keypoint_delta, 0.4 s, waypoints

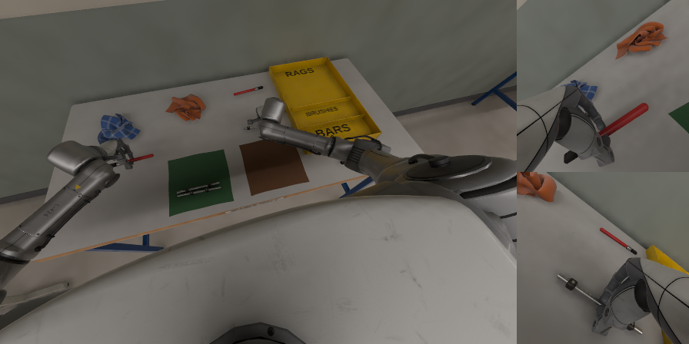R 16 659 565, 0 100 0, -21 0 98, 0, tips 18 41 122, 19 62 123, 7 47 74, -11 43 66. L -505 601 339, 0 100 0, 32 0 -95, 2, tips 18 -38 122, 19 -64 123, 7 -48 68, -11 -46 61. Base. Camera 1462, 0 90 44, 100 0 0

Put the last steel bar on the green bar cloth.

R500497501t500504498i501495498m500500497r500501496 L500500500498500504501500496t499495498i501505498m500500501r500500500 B500500500
